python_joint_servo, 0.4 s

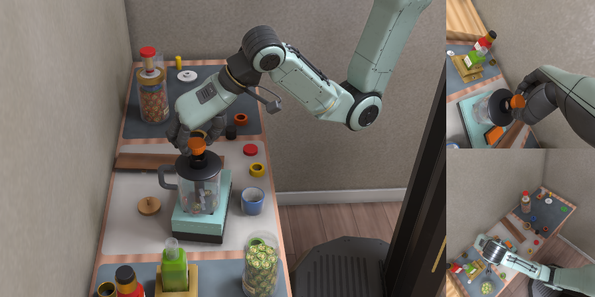R joints -36 10 127 -17 -98 -9, 513 242 262, 17 -24 -96, 86 51 2, 32, tips 19 30 148, 31 81 150, 8 81 149, -13 51 68. Torso joints 743. Base. Camera 337 1094 967, 11 -76 -64, -99 -13 -1
arm.servo_j([-0.631, 0.173, 2.210, -0.298, -1.710, -0.150])
arm.gripper.move(0.032)
arm.move_thumb(0.019, 0.030, 0.148)
arm.move_index(0.031, 0.081, 0.150)
arm.move_middle(0.008, 0.081, 0.149)
arm.move_ring(-0.013, 0.051, 0.068)
torso.move(0.743)
base.move(0.000, 0.000, 0.000)

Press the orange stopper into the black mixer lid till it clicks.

arm.servo_j([-0.633, 0.137, 2.186, -0.297, -1.654, -0.131])
arm.gripper.move(0.017)
arm.move_thumb(0.023, 0.069, 0.133)
arm.move_index(0.028, 0.061, 0.143)
arm.move_middle(0.007, 0.061, 0.142)
arm.move_ring(-0.013, 0.051, 0.067)
